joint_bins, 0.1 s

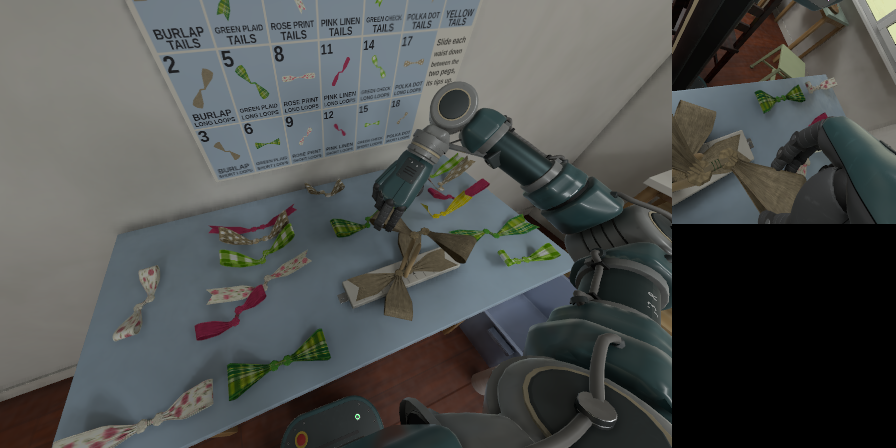R joints 62 69 -46 107 122 -98 -86, 409 -236 1047, 15 9 -98, -57 82 -1, 39, tips 15 14 124, 24 66 126, 6 72 125, -10 43 56, -22 42 51. Torso joints 689. Base. Head -17 49. Camera 127 -28 1408, 63 -19 -75, -30 -96 0

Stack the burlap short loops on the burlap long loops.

125 128 127 128 126 130 126 65 128 128 128 128 128 128 128 128 128 128 128 128 128 128 128 128 128 128 128 128 128
